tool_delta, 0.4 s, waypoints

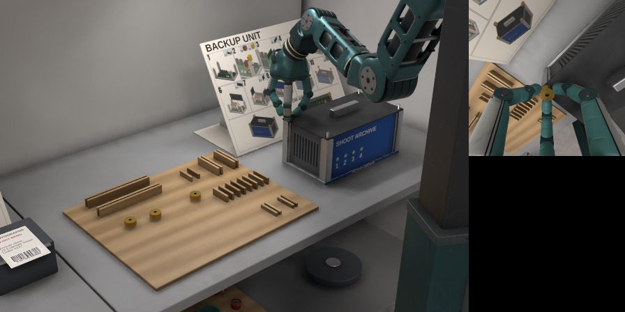R 126 674 1517, -1 100 -1, 79 0 -61, 21, tips 0 -19 151, 17 10 151, -15 9 151. Base. Camera 816, 0 46 89, 100 1 0

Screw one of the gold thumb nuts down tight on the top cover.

R500500499500501444501t500500499i500500500m499500500 B500500499
